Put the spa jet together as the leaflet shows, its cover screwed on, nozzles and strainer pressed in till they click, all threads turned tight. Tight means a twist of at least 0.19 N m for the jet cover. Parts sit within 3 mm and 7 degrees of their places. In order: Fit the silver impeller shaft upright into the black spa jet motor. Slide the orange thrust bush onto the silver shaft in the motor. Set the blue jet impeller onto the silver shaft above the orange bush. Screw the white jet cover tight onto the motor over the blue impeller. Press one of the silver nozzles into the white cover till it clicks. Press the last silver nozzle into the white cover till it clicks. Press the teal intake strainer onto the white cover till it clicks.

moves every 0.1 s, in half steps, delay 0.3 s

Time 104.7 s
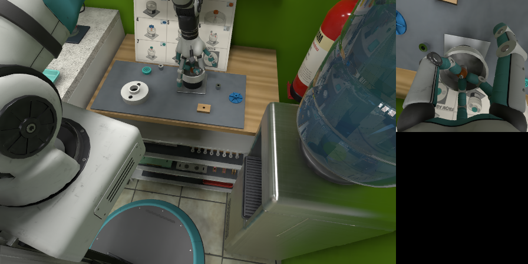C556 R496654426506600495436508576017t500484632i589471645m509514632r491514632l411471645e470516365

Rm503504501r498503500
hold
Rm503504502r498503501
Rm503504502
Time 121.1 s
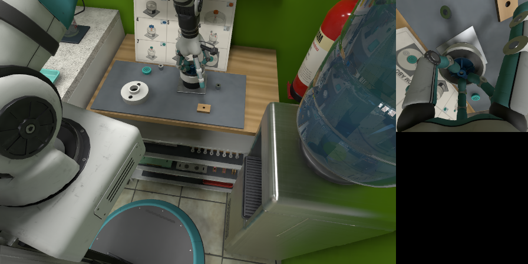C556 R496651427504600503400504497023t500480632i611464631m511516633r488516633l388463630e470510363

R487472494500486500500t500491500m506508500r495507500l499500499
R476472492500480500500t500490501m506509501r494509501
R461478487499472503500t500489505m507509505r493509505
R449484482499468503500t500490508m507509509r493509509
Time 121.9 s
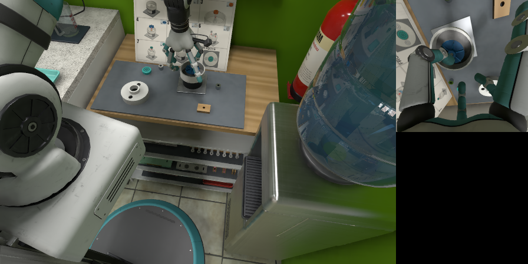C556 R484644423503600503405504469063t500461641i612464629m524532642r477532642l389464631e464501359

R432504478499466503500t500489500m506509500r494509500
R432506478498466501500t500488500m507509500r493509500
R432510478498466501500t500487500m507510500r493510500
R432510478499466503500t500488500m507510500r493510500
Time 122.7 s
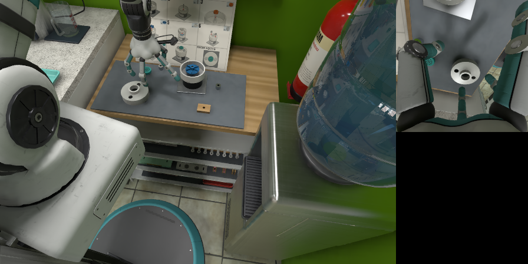C556 R453646414500600501434501424117t500433646i612464629m539554647r461554647l389464631e448497359

R458520485498474501500
R472518489500478500500
R485516493501482502500
R492514495501488502500
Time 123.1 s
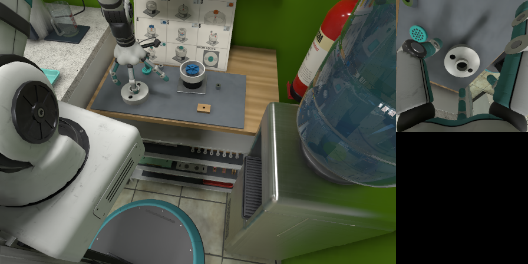C556 R442650411500600500452500412121t500431646i612464629m540556647r460556647l389464631e443498361

R497514497500494500500
R499510498
R501506497
R501502497
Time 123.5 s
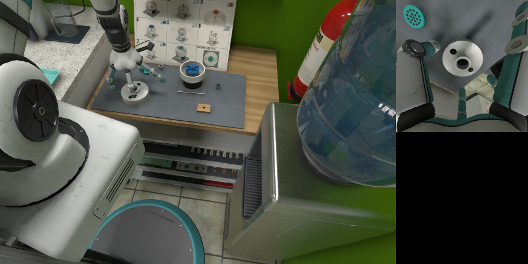C556 R439655410500600500464500407121t500431646i612464629m540556647r460556647l389464631e440501363

R501500497
hold
hold
R501506496
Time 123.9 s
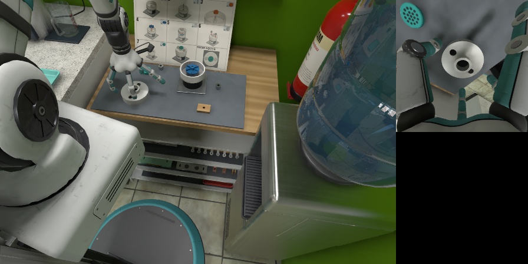C556 R439656410500600500464500407121t500431646i612464629m540556647r460556647l389464631e440502363

R499514492
R499524492
R500528494
R501528496
R501526497
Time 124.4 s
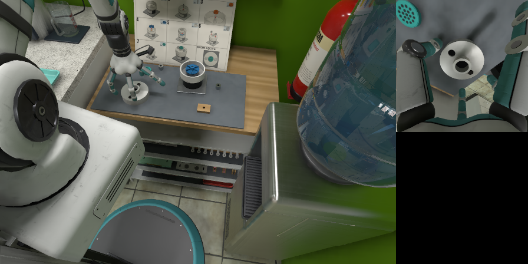C556 R438659409500600500464500407121t500431646i612464629m540556647r460556647l389464631e440504364

R501520497
R501510497
R501502497
R501500497
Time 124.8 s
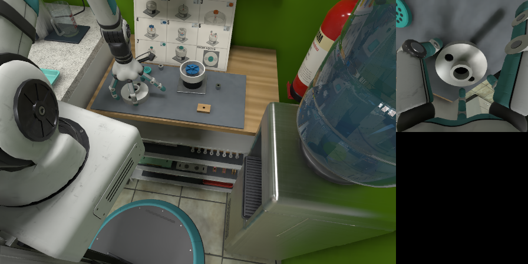C556 R438665408500600500464500407121t500431646i612464629m540556647r460556647l389464631e440509367

hold
hold
Rt500505500m500499500r500499500
Rt500509500m498496500r502496500
Rt500507500
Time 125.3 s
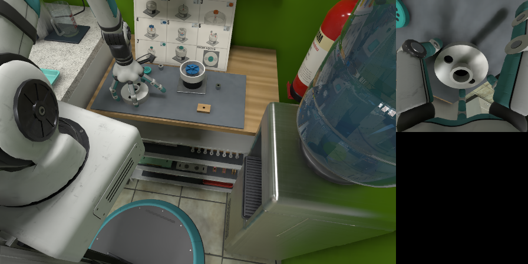C556 R438666409500600500464500407121t500432646i612464629m540556647r460556647l389464631e440510367

Rt500502500m497496500r503496500
Rt500495500m497496500r503496500
Rm497496500r503496500
Rm497496500r503496500
Rm497496500r503496500
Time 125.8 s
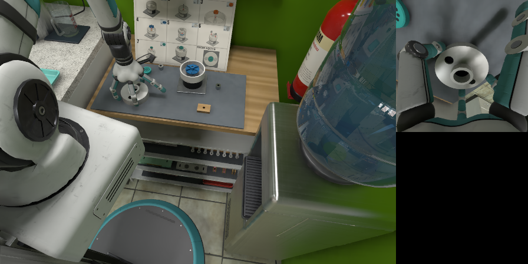C556 R438666409500600500464500407111t500438646i612464629m538552647r462552647l389464631e440510367

Rm497496500r503496500
Rm500501500r501500500
Rt500510500i499500501m496495499r504495499l500500499
Rt500522498i495502504m491487498r509487498l502501502
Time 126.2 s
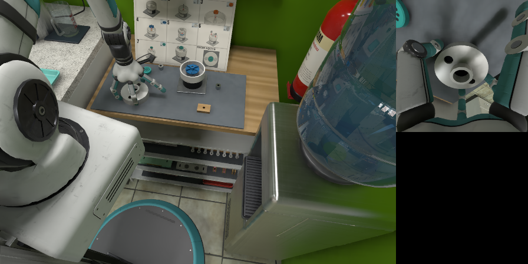C556 R438666408500600500464500407106t500433646i612464629m534547647r466547647l389464631e440510367

Rt500533494i494502505m484478495r516478495l504501504
Rt500534493i494502505m483476494r517476494l505502504
Ri494502505l506502505
Ri494502505l506502505
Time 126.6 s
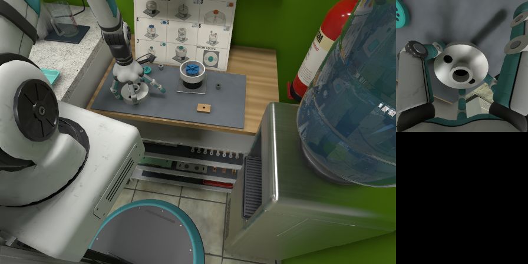C556 R438666409500600500464500407100t500438646i610465632m533546646r467546646l391465633e440510367

Rt500532493i494502504l506502504
Ri494502504l503501502
Ri493502504l502501501
R501496497i493502504l504501502
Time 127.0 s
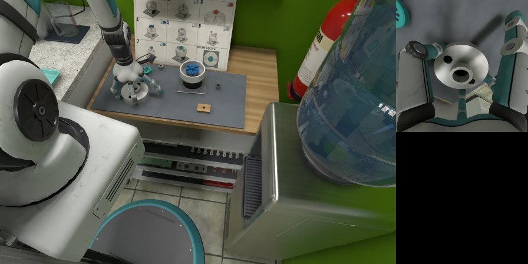C556 R438666409500600500464500407099t500439646i602467638m532545646r468545646l399467639e440510367

R501484497i493502504m483477494
R502472499500504500500i494502503l505501503
R511464500500514500500l505501502
R521460505501524502500
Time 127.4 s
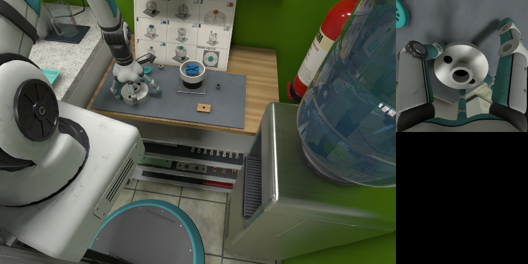C556 R438666408500600500464500407099t500439646i595469642m532545646r468545646l403469641e440510367

R535460508501530502500
R546460511500534500500i499500501l503501501
R554462514500536500500
R557464515500536500500
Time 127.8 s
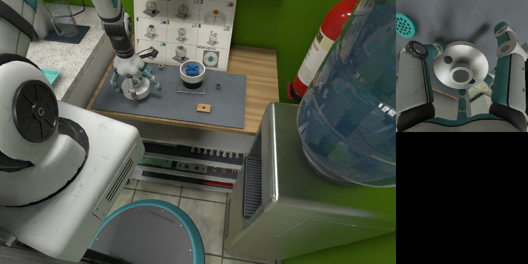C556 R441658410500600500452500413099t500439646i590471645m532545646r468545646l409470644e441505365

R559466517500534500500
R561468516499534498500
R564470517499536498500
R564472517500536500500
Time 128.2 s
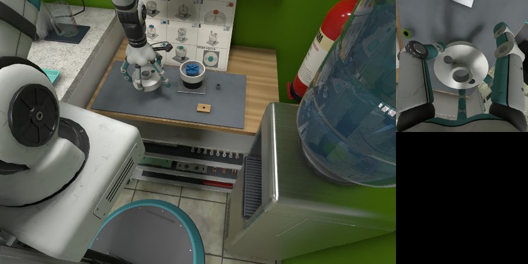C556 R455650414499600500427500431099t500439646i589471645m532545646r468545646l411471645e450499361

R564474519500536500500
R564476517500536500500
R564478517500536500500
R562480518500536500500
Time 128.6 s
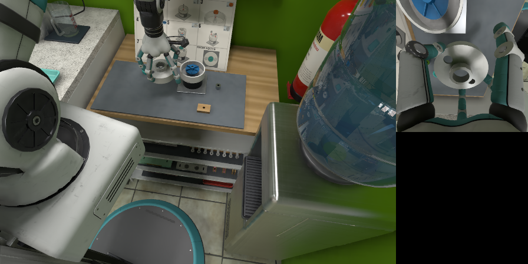C556 R469644418500600500411500454099t500439646i589471645m532545646r468545646l411471645e457499359

R561482516500536500500
R559486515499534498500
R554490512501534497500
R547494513502532499500
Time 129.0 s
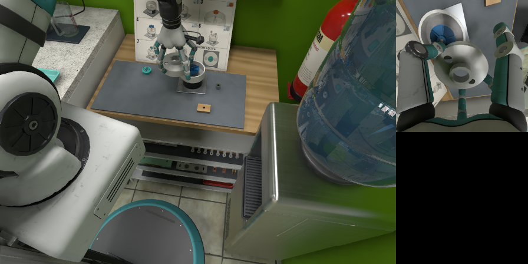C556 R481640422499600500403499477099t500439646i589471645m532545646r468545646l411471645e462499359

R538500510500528500500
R527504505500524500500
R518508502502518499500
R509508501502512499500
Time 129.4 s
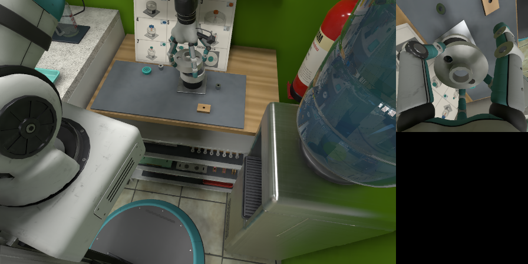C556 R493639426500600500400500505099t500439646i589471645m532545646r468545646l411471645e469503359

R502510499500506500500
R501510497
R501506497
R501502497
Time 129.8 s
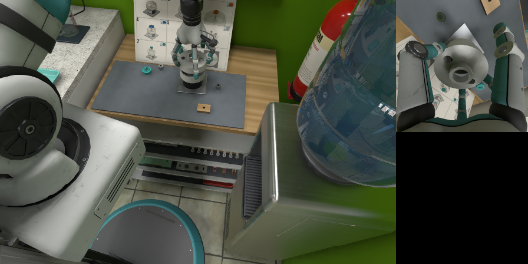C556 R495641427500600500401500515099t500439646i589471645m532545646r468545646l411471645e470505360

hold
hold
hold
R499502498m482478493
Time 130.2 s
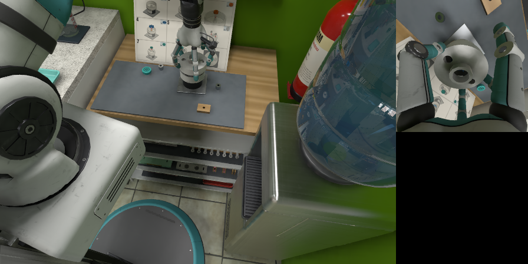C556 R496643427500600500401500515099t500439646i589471645m532545646r468545646l411471645e470506360

R499508498
R499510498
R499510498
R499508498m484478494r518477493
R501506497
